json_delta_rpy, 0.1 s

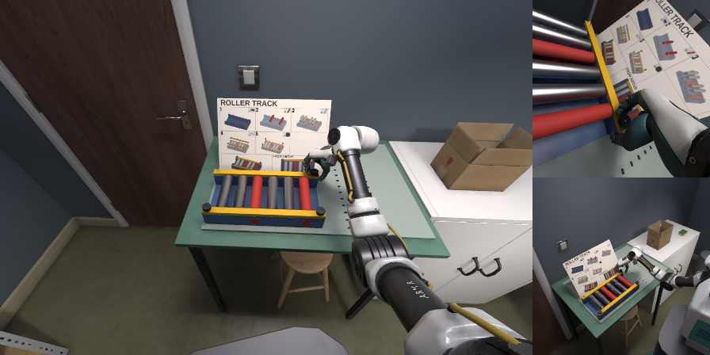R 597 -308 98, 1 1 -100, 86 52 1, 36, tips 15 23 125, 23 71 125, 8 77 126, -10 40 66, -21 39 59. Base. Camera 71 -19 654, 69 -14 -71, -20 -98 0

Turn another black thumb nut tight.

{"arm": {"position": {"x": 10.3, "y": -8.2, "z": -0.4}, "grip": 0.33}}
